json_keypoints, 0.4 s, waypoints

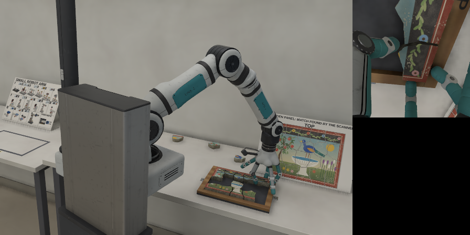R 608 -238 35, 2 1 -100, 86 -52 1, 61, tips 0 -38 147, 112 -36 130, 22 31 147, -23 31 147, -112 -36 130. Base. Camera -648 -639 746, 77 55 -33, 59 -80 5
{"arm": {"points": [606.3, -238.6, 154.8, 573.6, -217.1, 34.4, 642.9, -258.8, 35.3], "thumb": [0.0, -38.2, 147.1], "index": [111.7, -36.4, 130.2], "middle": [22.4, 31.3, 146.9], "ring": [-23.2, 31.0, 147.0], "little": [-111.5, -36.4, 130.4]}, "base": [0.0, 0.0, 0.000]}

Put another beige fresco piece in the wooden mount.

{"arm": {"points": [598.9, -224.2, 185.9, 565.7, -203.1, 65.5, 635.7, -243.9, 66.3], "thumb": [0.0, -38.3, 147.1], "index": [112.1, -36.6, 129.8], "middle": [22.3, 30.9, 146.9], "ring": [-23.2, 30.8, 147.0], "little": [-112.5, -36.6, 129.5]}, "base": [0.0, 0.0, 0.001]}
